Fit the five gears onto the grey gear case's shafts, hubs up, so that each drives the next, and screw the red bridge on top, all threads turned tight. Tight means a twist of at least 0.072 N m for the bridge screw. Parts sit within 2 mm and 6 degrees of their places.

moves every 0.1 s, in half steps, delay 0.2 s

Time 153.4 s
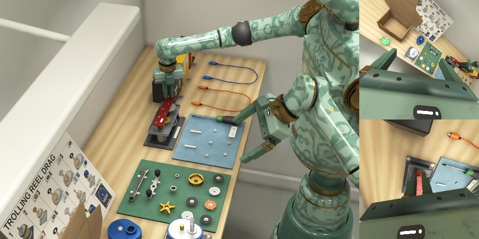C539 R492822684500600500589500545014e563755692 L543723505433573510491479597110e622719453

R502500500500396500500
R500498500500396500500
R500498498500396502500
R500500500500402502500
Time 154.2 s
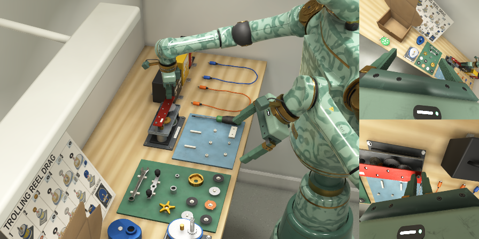C539 R492822684500600500484500599014e563755692 L543723505433573510491479597110e622719453

hold
hold
hold
R500500502500508500500
R500500502500546500500
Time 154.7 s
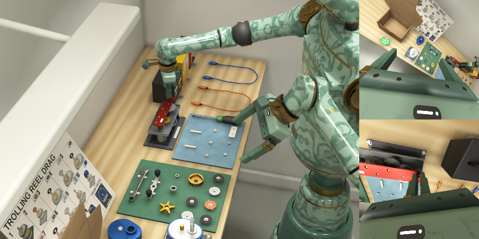C539 R492822684500600500484500599008e563755692 L543723505433573510491479597110e622719453

R500500502500586500500
R500500502500600500500
R500500502500604498500
R500500502500604498500
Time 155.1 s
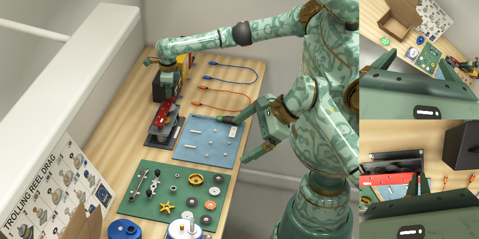C539 R492822684500600500518500598008e563756692 L543723505432573510491479597110e622719453

R500500502502604498500
R500500502502604500500
R502500504502604500500
R502500504500604498500
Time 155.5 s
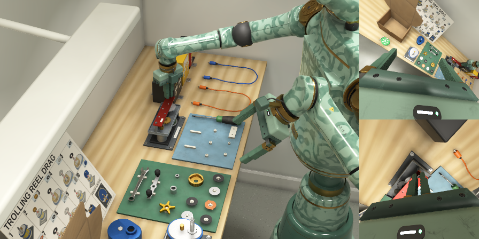C539 R492822684500600500588500547008e563756691 L543723505433573510491479597110e622719453

R502500504500604498500e498494502
R502500504502604498500
R502500504502604498500
R502500504500604498500
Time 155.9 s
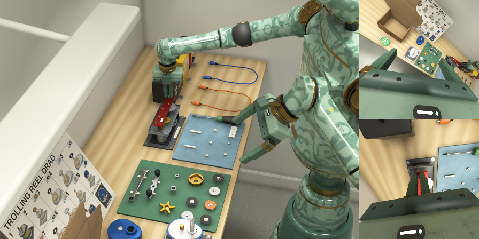C539 R492822684500600500595500469008e563755691 L543723505433573510491479597110e622719453

R502500504500604498500
R504500504502604498500
R504500502502604498500
R504500502500604498500
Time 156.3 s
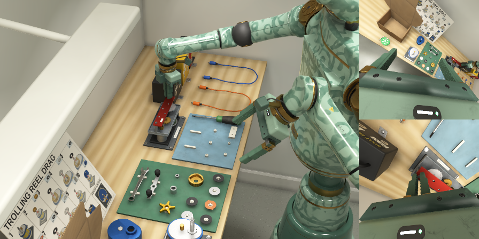C539 R491822684500600500543500410008e563756691 L543723505433573510491479597110e622719453

R504500502500604498500
R504500502500602498500
R504500502500604498500
R504500502500604498500
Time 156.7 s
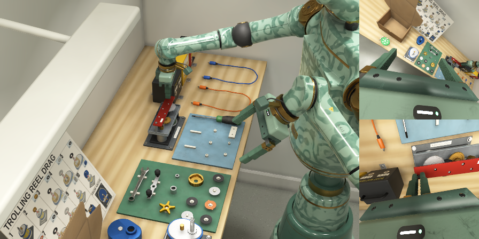C539 R491822684500600500466500406008e563756691 L543723505433573510491479597110e622719453

R504500502500604498500
R504500502500606498500
R504500500500604498500
R504500500500604498500
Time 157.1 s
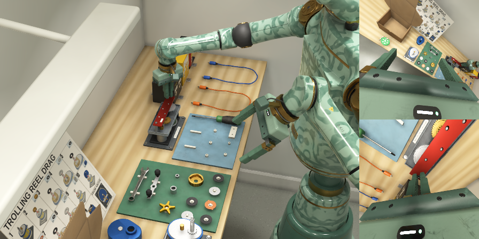C539 R491822684500600500413500451008e563757691 L543723505433573510491479597110e622719453

R502500500500596498500
R502498500500558498500
hold
hold
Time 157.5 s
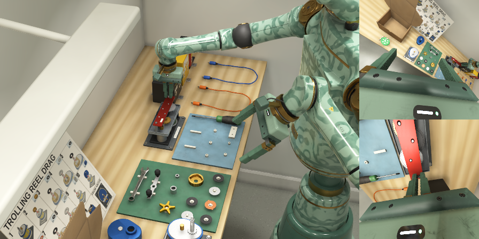C539 R492822684500600500404500527008e563757690 L543723505433573510491479597110e622719453

R502498500500500500500
hold
R502498500500500500510
R502498500500500500506
hold
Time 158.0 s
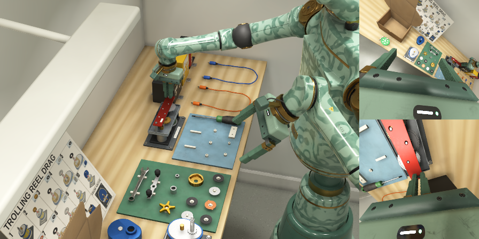C539 R492822684500600500406500535008e563757690 L543723505433573510491479597110e622719453

hold
R500500500500492500500
R500500500500456500500e498492504
R502500500500416500500
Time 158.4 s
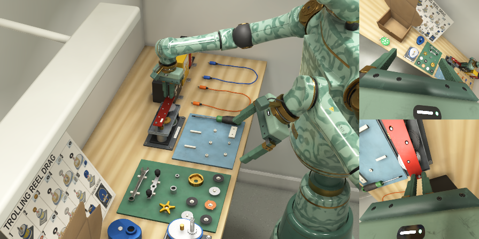C539 R492822684500600500406500534014e564757690 L543723505432573510491479597110e622719453

R500498502500400500500
R500498500500398502500
R500500500500394502500
R502500500500396500500
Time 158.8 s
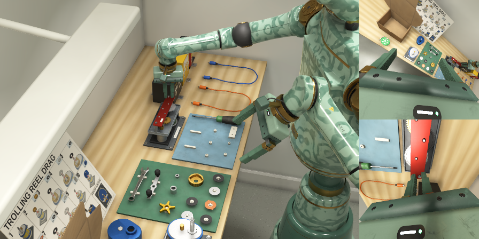C539 R492822684501600500402501483014e563756691 L543723505432573510491479597110e622719453

R500498500500396500500
R500498500500396500500
R502500500500396500500
R502500500500398500500
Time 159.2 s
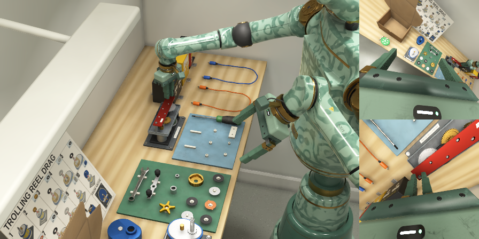C539 R492822684500600500454500411014e563756691 L543723505433573510491479597110e622719453

R500500502500396500500
R500498500498396502500
R500500500498396502500
R500500502500396500500
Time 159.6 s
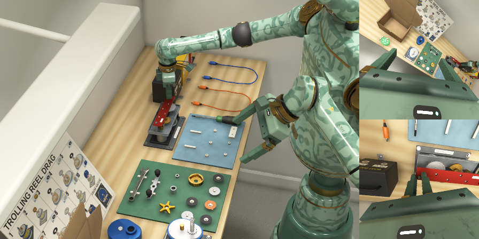C539 R492822684500600500531500405014e563756691 L543723505433573510491479597110e622719453

R500498500500398500500
R502498500500396502500
R502500500500394502500
R500500500500396502500
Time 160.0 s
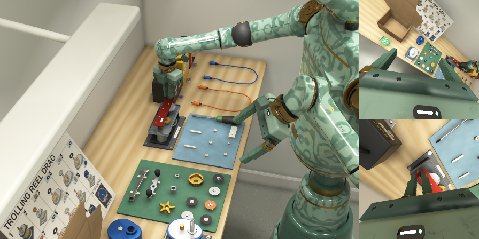C539 R492822684501600500585499447014e563756691 L543723505433573510491479597110e622719453

R500498500500398502500
R500498500500396500500
R500500500500396500500
R500500500500398502500
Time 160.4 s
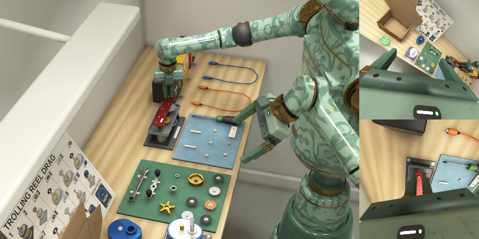C539 R492822684500600500597500525014e563756691 L543723505433573510491479597110e622719453

R502500500500398502500
R502498500500396502500
R500498500500396500500
R500500500500404500500
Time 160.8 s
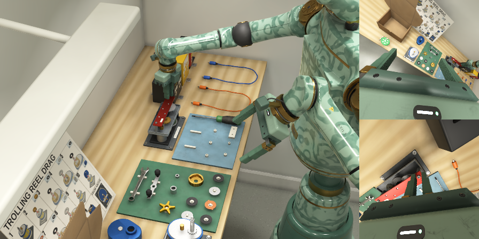C539 R492822684500600500549500587014e563756691 L543723505433573510491479597110e622719453

R500500500498442500500
R500500502498478500500
hold
R502498500500502500486
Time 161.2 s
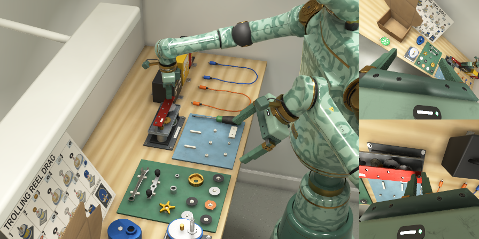C539 R492822684500600500487500599014e563756691 L543723505433573510491479597110e622719453

hold
hold
hold
R500500502500508500500
